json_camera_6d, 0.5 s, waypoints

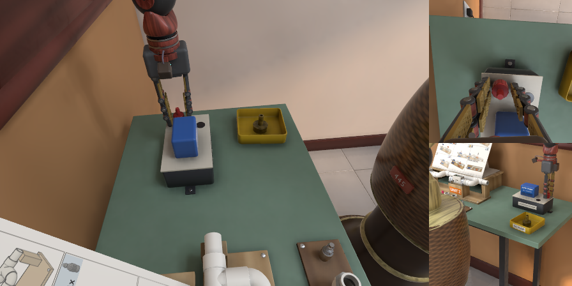R -94 -75 630, 6 71 70, 98 -16 8, 36. Camera 474, -5 -71 -70
{"arm": {"position": [-0.094, -0.075, 0.630], "rotation": [-0.163, -0.687, 0.708, 0.985, -0.156, 0.075], "gripper": 0.036}}

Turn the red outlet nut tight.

{"arm": {"position": [-0.093, -0.075, 0.630], "rotation": [-0.944, -0.193, 0.269, 0.326, -0.678, 0.659], "gripper": 0.037}}
